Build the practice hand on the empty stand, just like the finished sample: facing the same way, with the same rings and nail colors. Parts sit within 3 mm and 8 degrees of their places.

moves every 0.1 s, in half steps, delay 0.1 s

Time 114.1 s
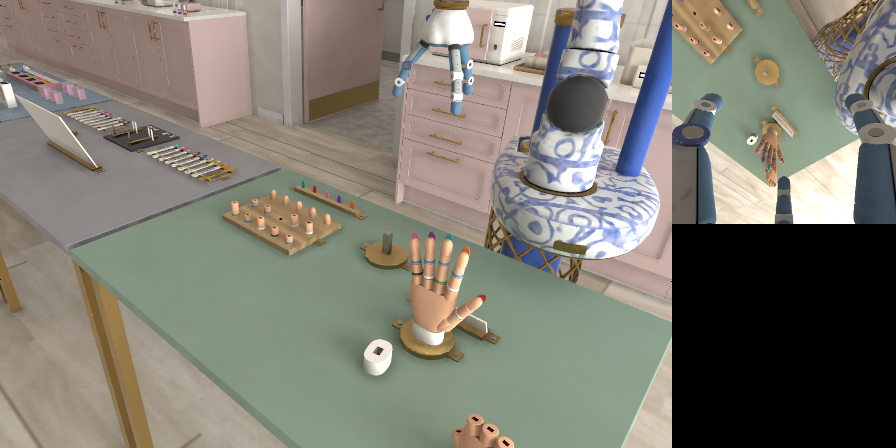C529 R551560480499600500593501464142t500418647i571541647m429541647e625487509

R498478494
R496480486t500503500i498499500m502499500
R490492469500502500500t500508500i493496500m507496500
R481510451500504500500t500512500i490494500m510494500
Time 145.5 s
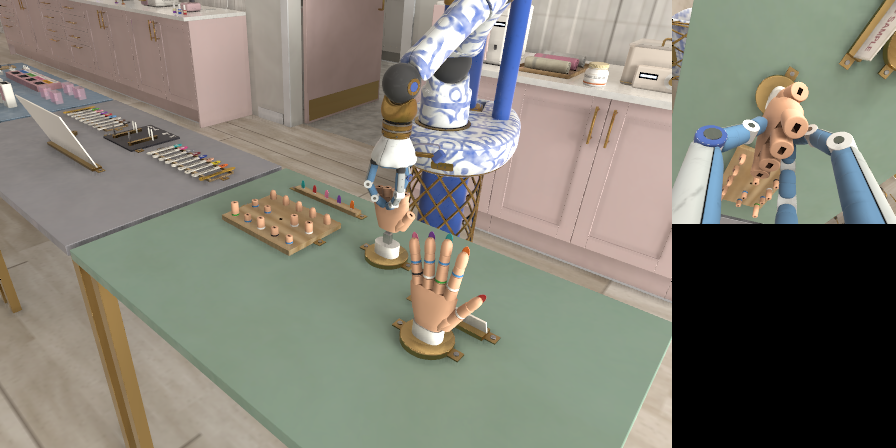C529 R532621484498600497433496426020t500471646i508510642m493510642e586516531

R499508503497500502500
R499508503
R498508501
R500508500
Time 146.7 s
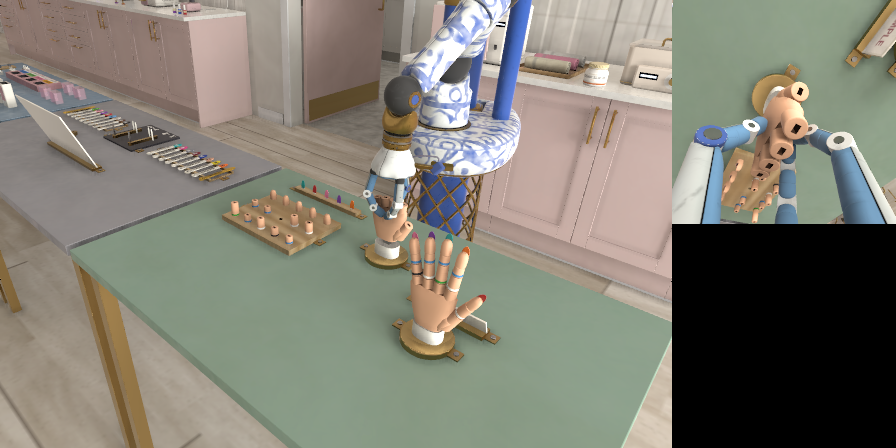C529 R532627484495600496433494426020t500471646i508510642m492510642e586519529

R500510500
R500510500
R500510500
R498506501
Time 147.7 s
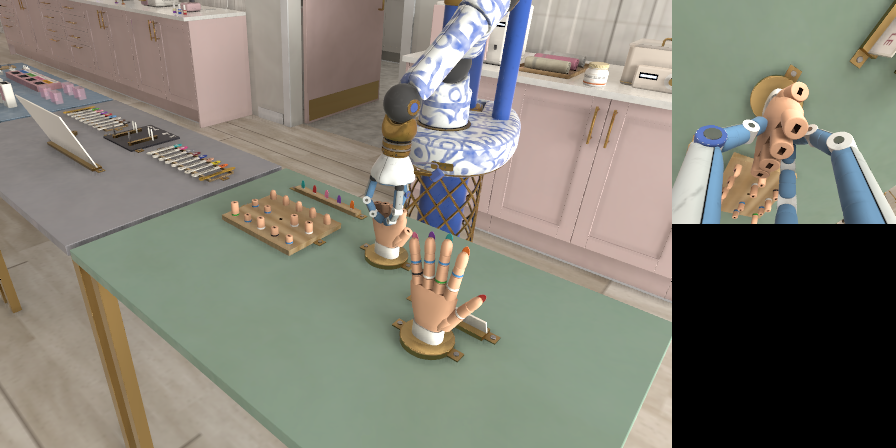C529 R532630484495600496433494426021t500471646i508510642m493510642e586520528

Rt500499500i501500500m499500500
Rt500498500i502501500m498501500
R500500500i503501500m497501500
Rt500495499i509503501m491503501
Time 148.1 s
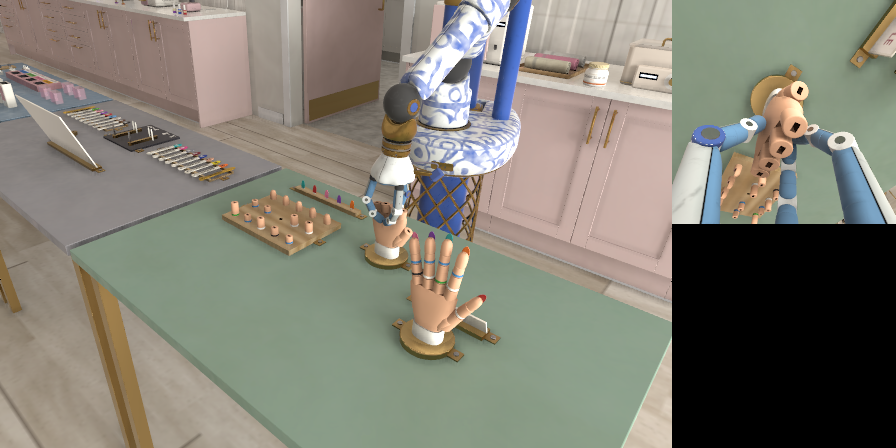C529 R532630484495600496433494426025t500468647i509512643m492512642e585520528

Rt500495500i514504503m484505503
Rt500497500i514504503m485504503
Rt500501501i510503503m489502503
R500498500t500503500i506501502m494501502
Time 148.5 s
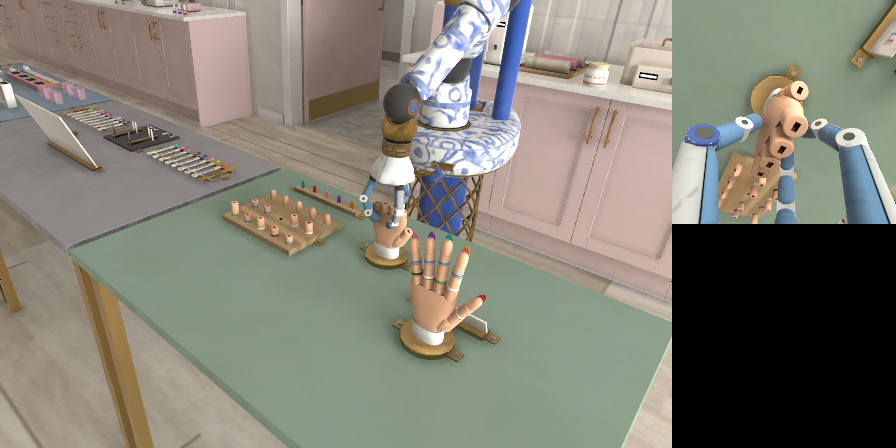C529 R532630484495600496433494426045t500464646i523515645m477516645e586520528

R501490502t500504500
R501480502
R503464501i501500500m499500500
R503448501
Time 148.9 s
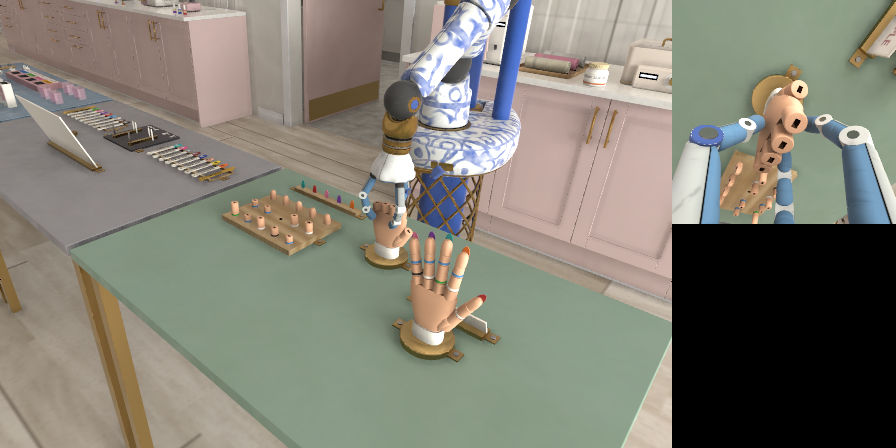C529 R532627485495600496433494426047t500468647i527516647m473516646e586518529

R504448502m499500500
R501456502e512484516
R492470503500506500500i501500500
R482486505500514500500t500503500i497498500m502499500
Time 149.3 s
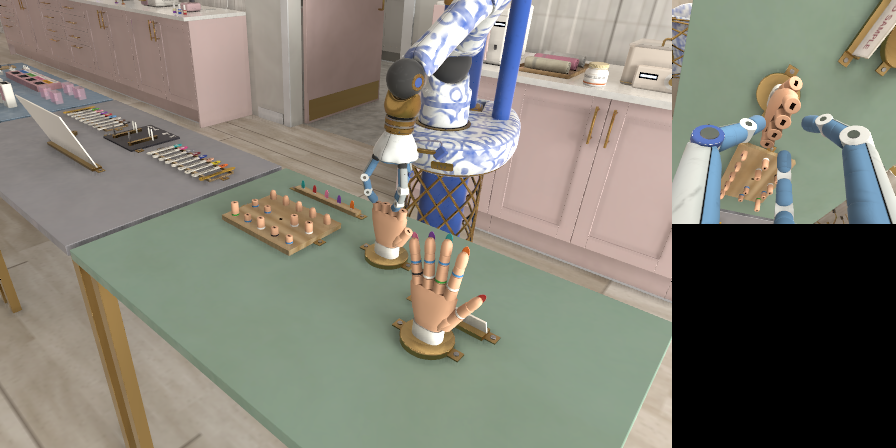C529 R532616485495600496431494427048t500468646i527516647m472516646e588514533

R464500511499524498500t500508500i492496500m507496500
R450508515499534498500t500504500i498499500m502499500
R438514518499542498500t500507498i490494497m510494497
R427520520499550498500t500502500i498499500m501499500
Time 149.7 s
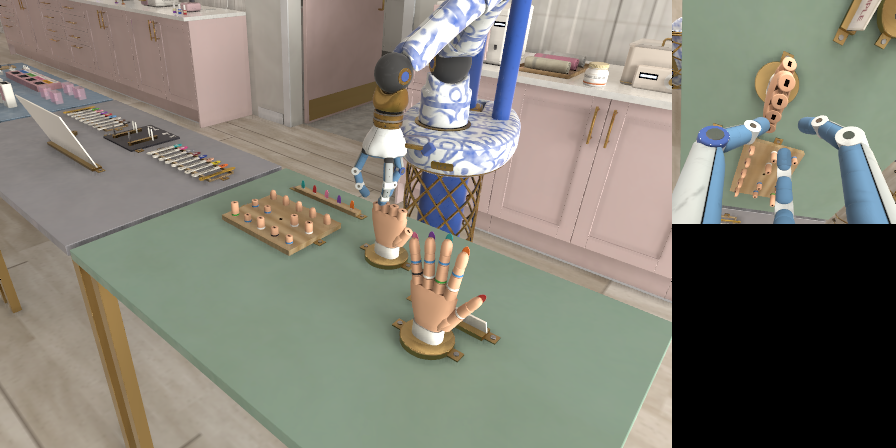C529 R523617488495600497418494443037t500473646i523513647m476514646e583516530

R420524523499554498500t500504500i496498500m503498500
R421526524499554498500m502499501e455542470
R422528523499554498500t500505499i493496498m506496498e452546473
R422528523499552498500t500514494i481489490m519489491e447544479
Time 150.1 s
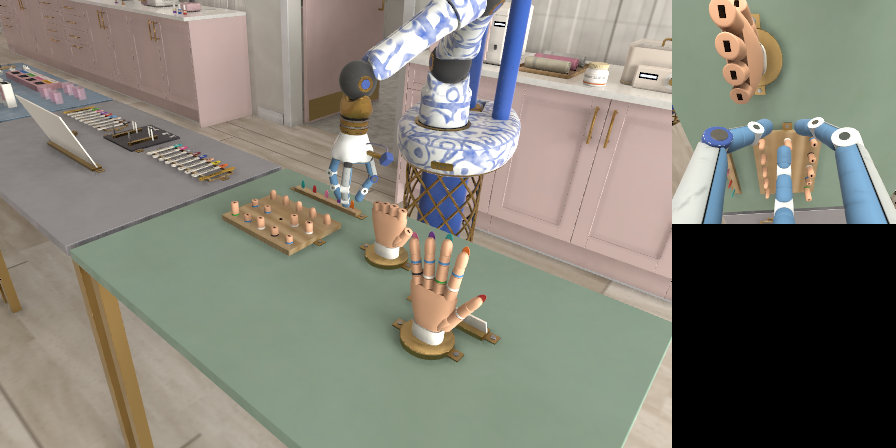C529 R504623493497600499401496485026t500478646i518510646m482511646e573525524

R420528523499552498500t500501500i499499500m501500500e443544484
R421528522499554498500t500506498i494496497m507496497e440544488
R422530523499554498500t500493504i511506505m491505505e440548491
R422532523497552499500
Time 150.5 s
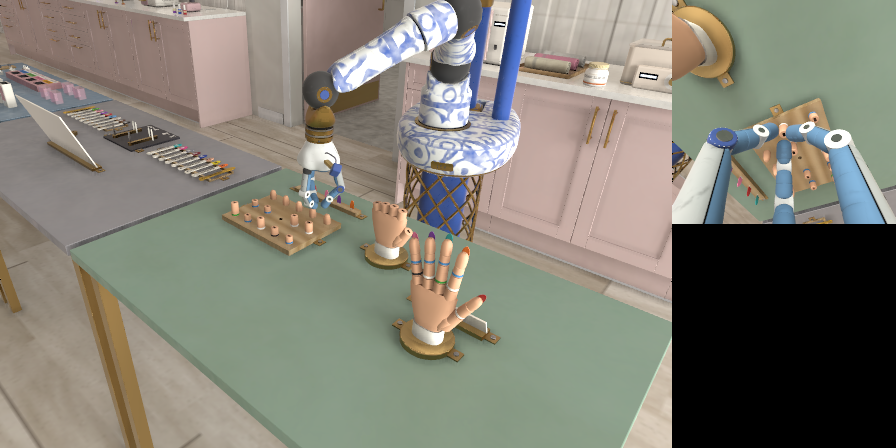C529 R489629497498600500402498521010t500485644i510506643m489506643e559536521

R424532522497552499500
R429532522499550498500
R438530518499542498500
R452528514498534501500
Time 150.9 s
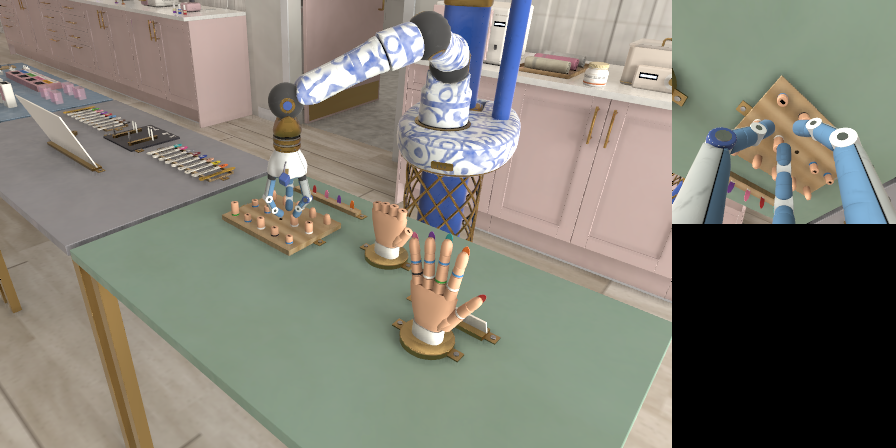C529 R473636502500600500417500556025t500479647i518510646m483510646e545547522

R470522509498522501500
R484516505498510501500
R492508503498504501500
hold
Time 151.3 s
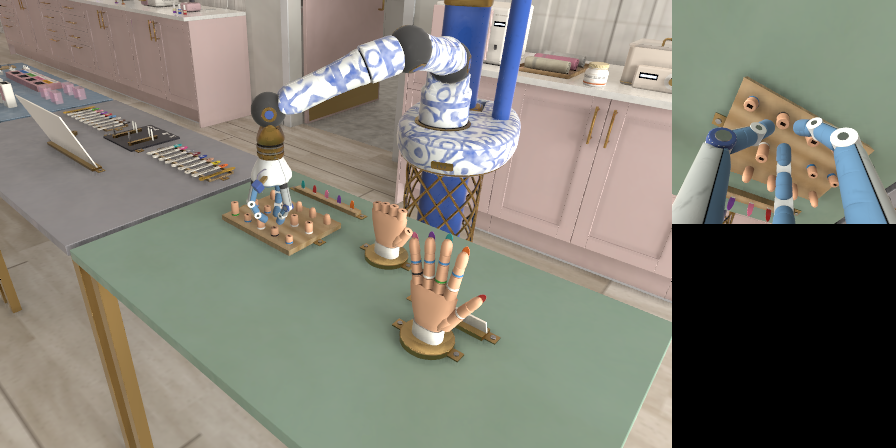C529 R466640504500600499426501568025t500479647i518510646m482510646e540550523

hold
hold
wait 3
R502506499
R503514498502500499500
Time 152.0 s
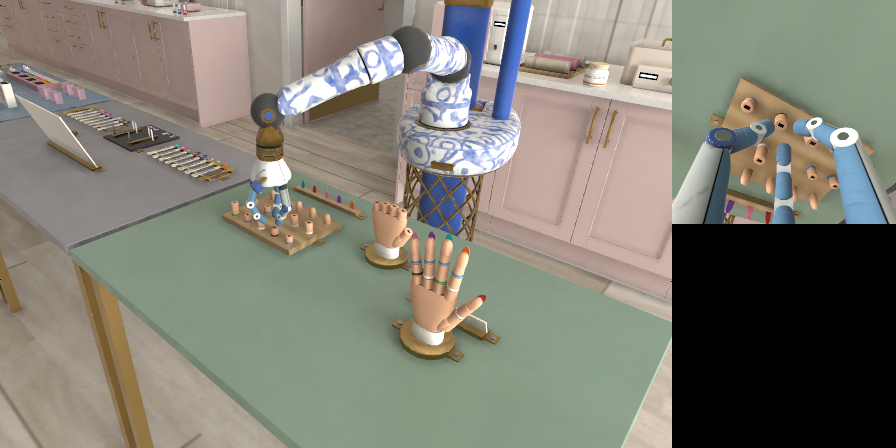C529 R467641504500600499426501568025t500479647i518510646m482510646e540550523

R503524498
R503530498502498499500e500524496
R502526499
R502518499500500500500
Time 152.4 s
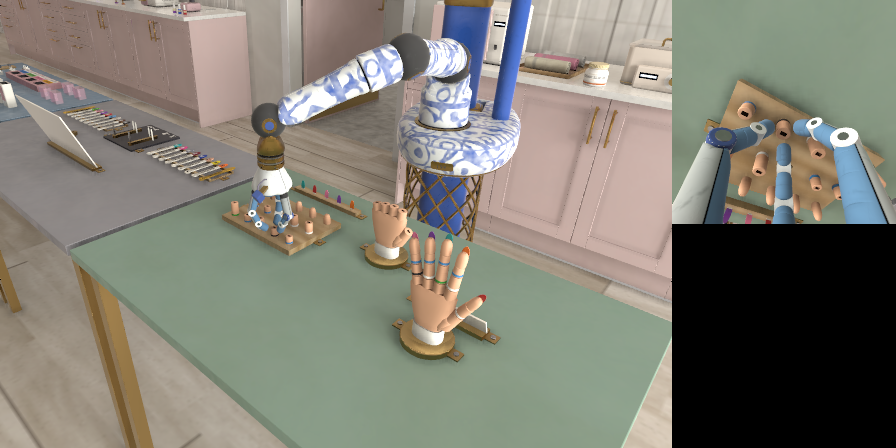C529 R467646503500600500426500567025t500479647i518510646m482510646e540555523

R501510502
R501504502
hold
Rt500504499i498499500m502499500
Rt500506499i496498500m504498500
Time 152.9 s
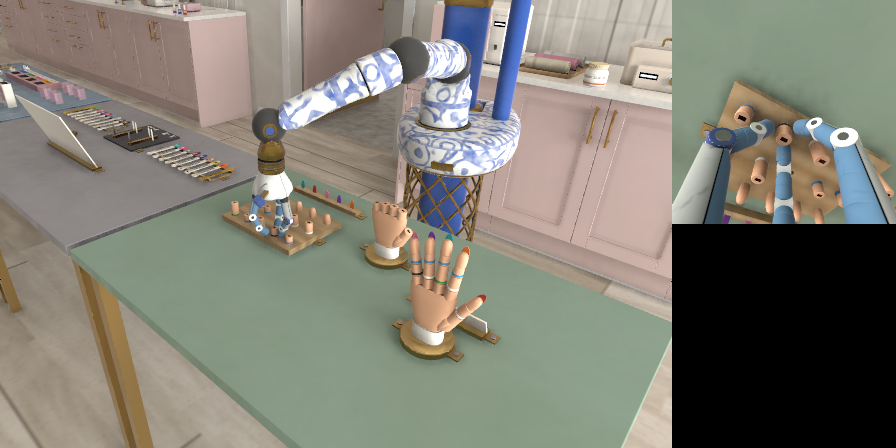C529 R467648503500600500426500567025t500480647i518510646m482510647e540555522

Rt500505500
Rt500504500i496498500m504498500
Rt500504500i496498500m504497500
Rt500501500i499500500m501499500
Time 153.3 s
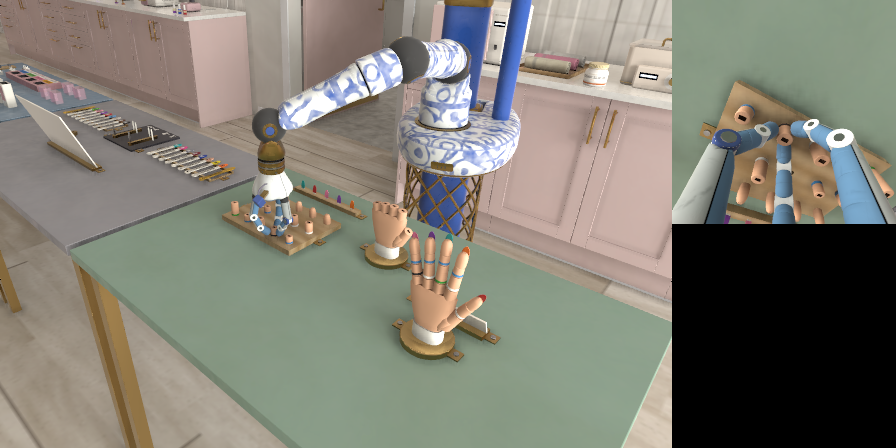C529 R467648503500600500426500567016t500485647i515509647m486508647e540555522

Rt500506497i492495496m508495495
Rt500512494i485491491m516491490
Rt500516491i480488487m520489487
hold
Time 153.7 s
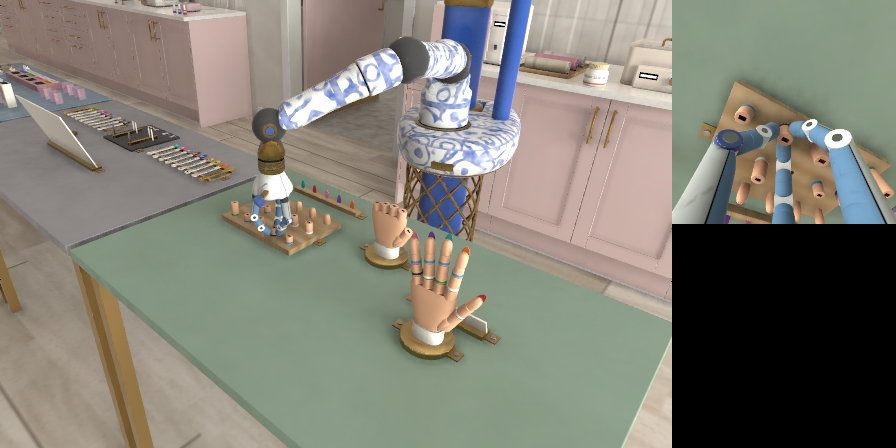C529 R467648503500600500426500567013t500487646i514507646m487507646e540555522

Rt500514492i481490488
hold
Rt500513493
R500498500
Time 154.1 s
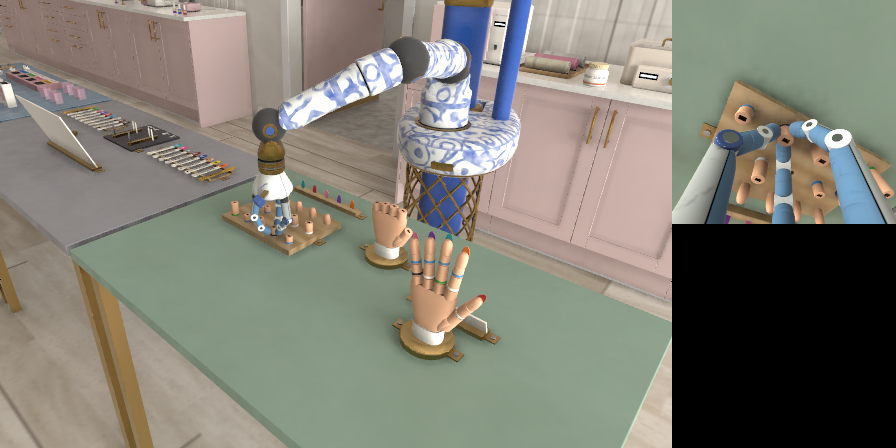C529 R467648503500600500426500567012t500487645i514508646m487507646e540555522

R500490500
R500480500
R509472499
R518466495499500498500i480490487m520492488
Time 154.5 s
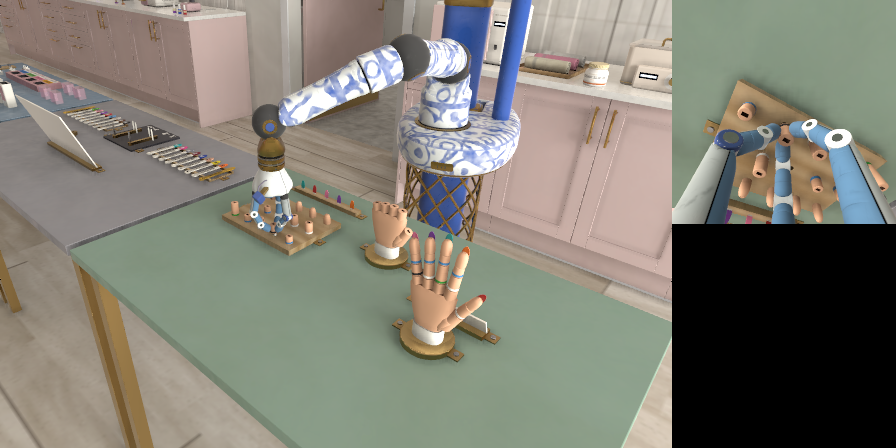C529 R469643503500600500426501567012t500488645i514507646m487506646e541553522

R536460494498500497500
R554454492495500496500
R573448489494500494500e557444492
R584446487495500492500e564442497
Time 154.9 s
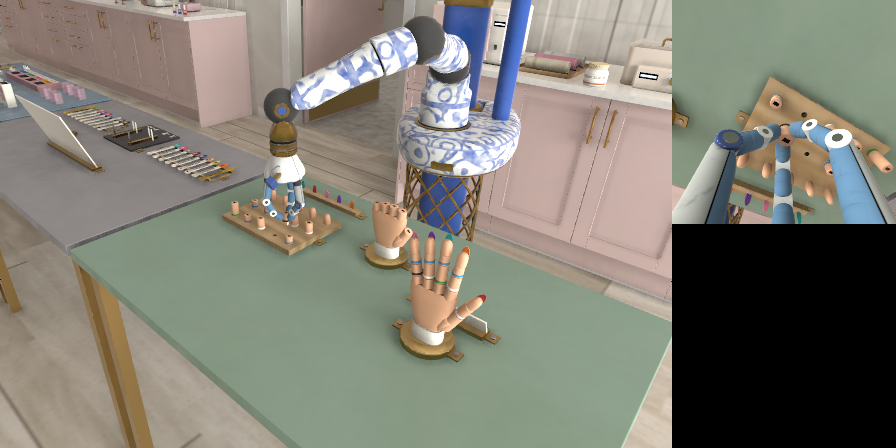C529 R482633501504600496426506567012t500488645i514507646m487506646e551542521

R587446485495500492500i480490488m520493489e564440504
R590446485495500492500e565442509
R592448484494500490500e563444514
R592450484494500490500e562444520
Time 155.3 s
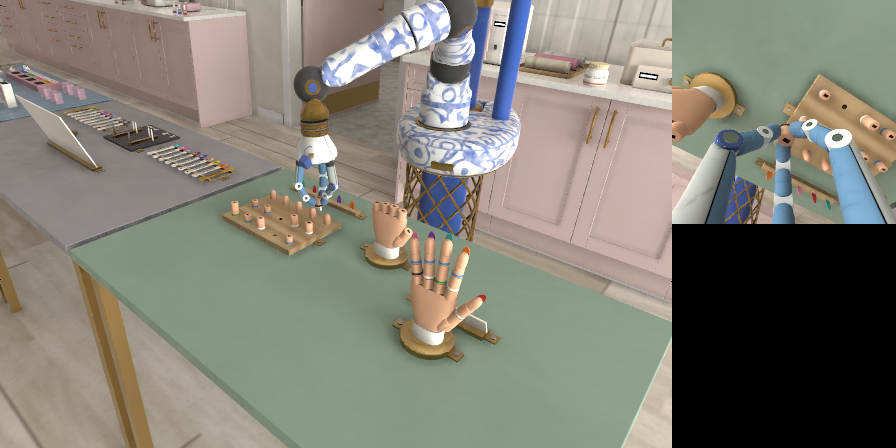C529 R500623498509599491426513566012t500488645i514507646m487506646e565529523

R590452485494500490500m520494489e560448523
R587454485495500492500
R574464486496500493500
R559478489496500493500
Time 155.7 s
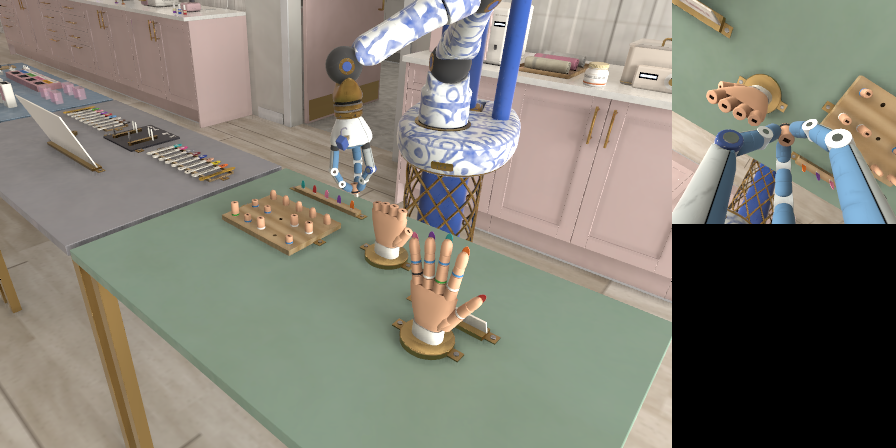C529 R519614495515598486427520565012t500488645i514508646m488507646e578518529

R540492491
R523500495
R511502498501500497500
hold
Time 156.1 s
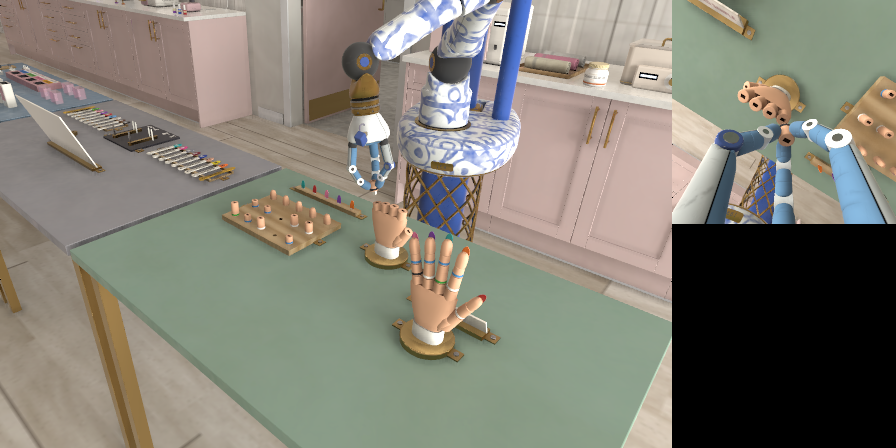C529 R525613494517597485428522565012t500488645i514508646m488507646e581516531

Rt500511494i479491487m521494488
hold
hold
hold
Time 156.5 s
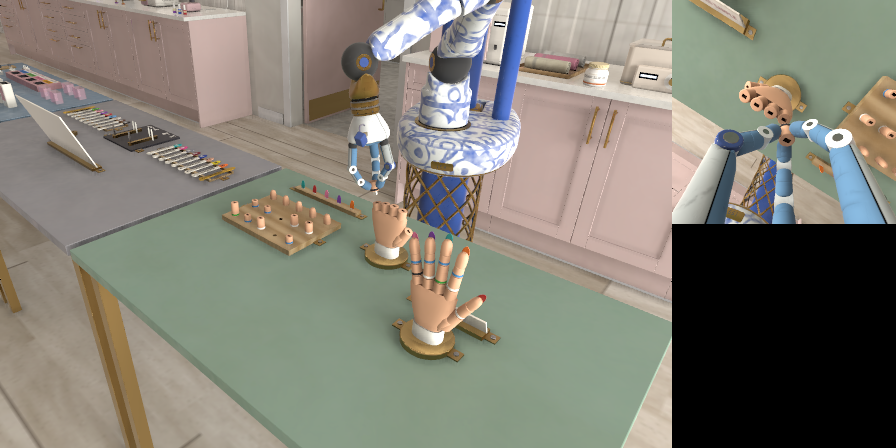C529 R525613494517597486428523565012t500488645i514508646m488507646e581516531

hold
R500502500499498503500
R502504499500494504500
R506504498500492507500
R506504498501492509500
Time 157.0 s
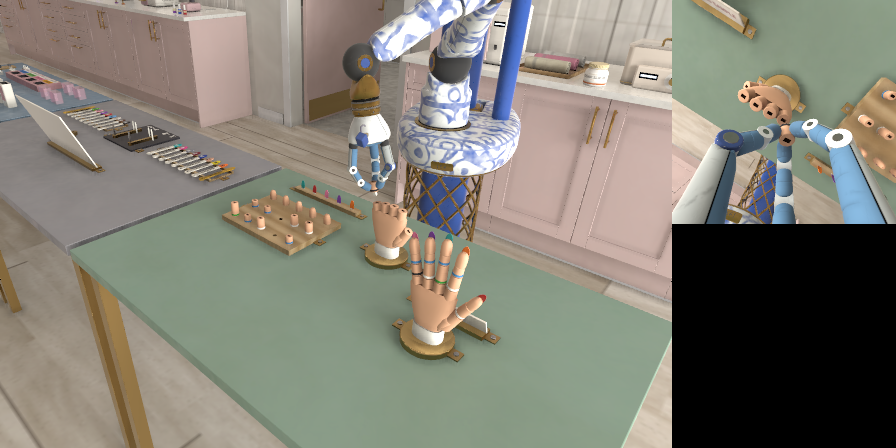C529 R525614494515598486425520563012t500488645i514508646m488507646e582516531

R504506500
R502508499502498503500
R502510499
R502508499
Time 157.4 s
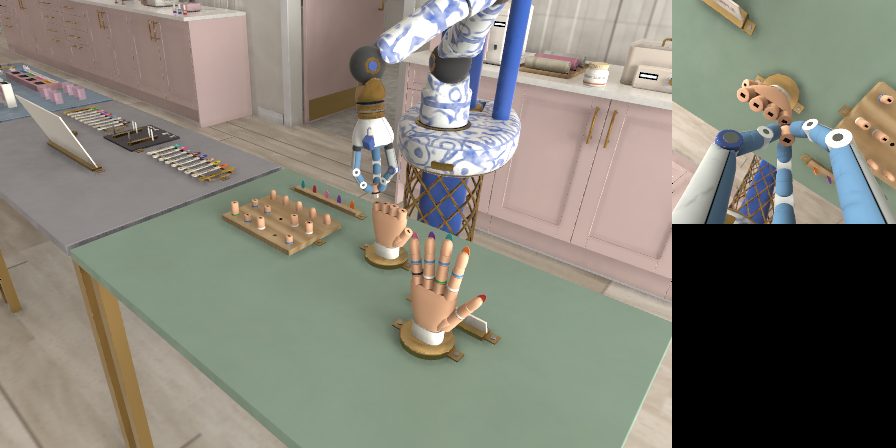C529 R526615493512598487423517561012t500488645i514508646m488507646e584516530

R502508499t501510495i478491487
R502506499
R502506499
R500506500
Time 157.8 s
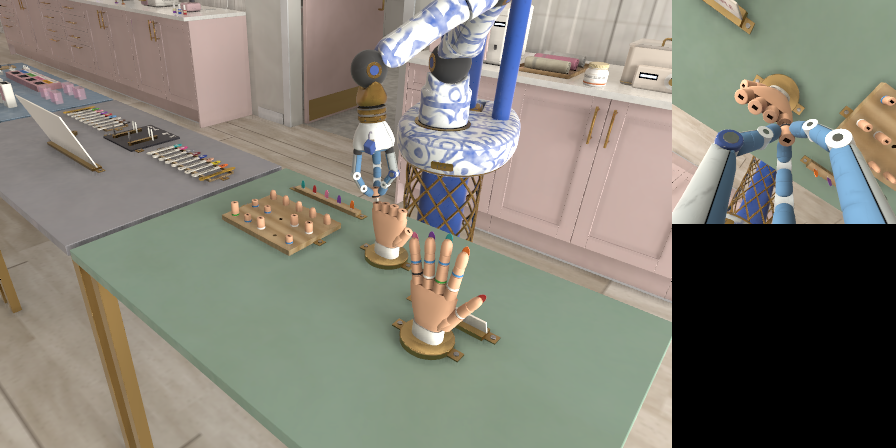C529 R526617493512599487423517561012t500488645i514508646m488507646e584517530

R500506500
R500504500
R500504500t501510495i477492486m521494488
R502506499e504506495
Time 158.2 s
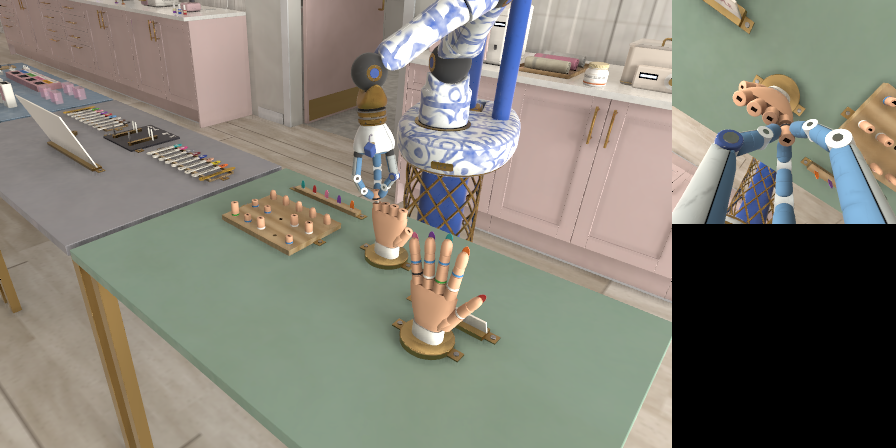C529 R526618493512598487423517561012t500488645i514508646m488507646e584518529

R502506499e504506495
R502506499e501504497
R500504500e501504497
R500502500
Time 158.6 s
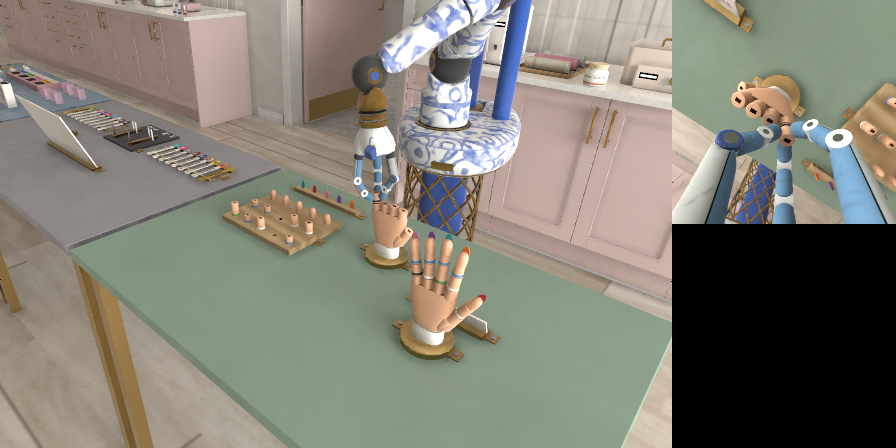C529 R527620493512598487423517561012t500488645i514508646m488507646e584519528

hold
Rt501509496i477491486
hold
Rt500505498i488495494m511497495
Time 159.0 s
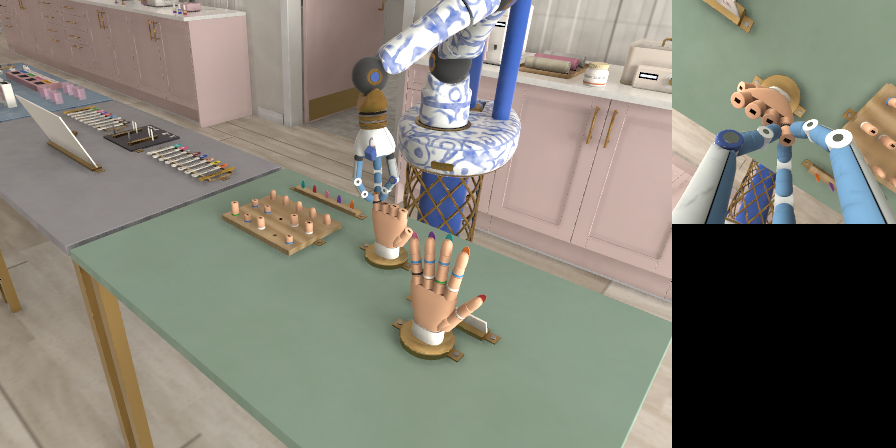C529 R527620493512598487423517561012t500488645i514508646m488507646e584519528

Rt500500499i499500500m501500500
Rt500499500i501500500m499500500
Rt500498500i501501500m499501500
Rt500498500i501501500m499501500
Rt500497500i502501500m498502500
Ri501501499
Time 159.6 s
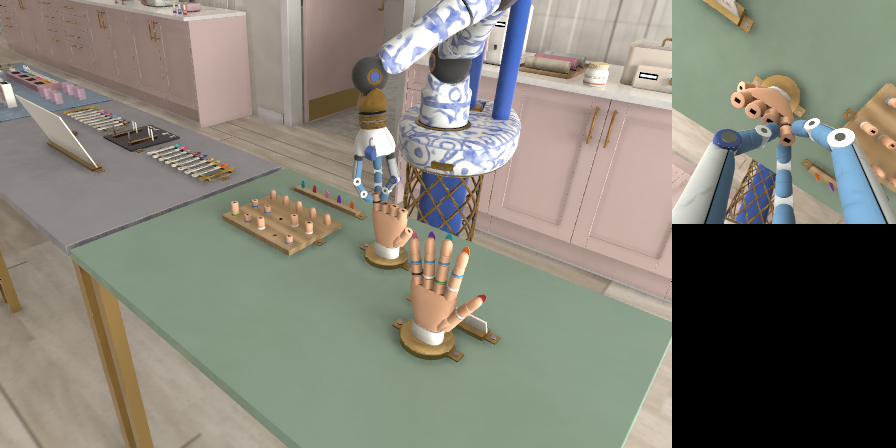C529 R527620493512598487423517561018t500485645i517510647m485509646e584519528

hold
Rt500498500i499500500m498501500
Rt500497501i500500501
R498494501t500497501
R498486501
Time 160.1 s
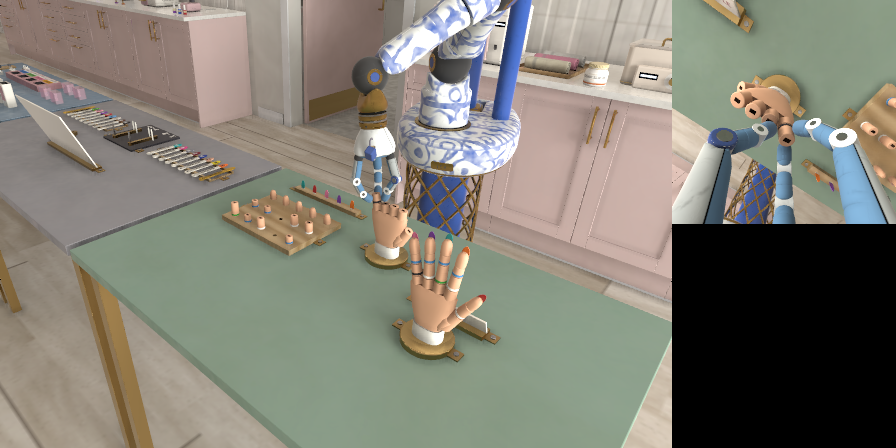C529 R527619493512599487423517561023t500481646i517510647m483510646e584519528

R497480502
R495474503t500499500
R486478504500502500500
R472494504501502502500
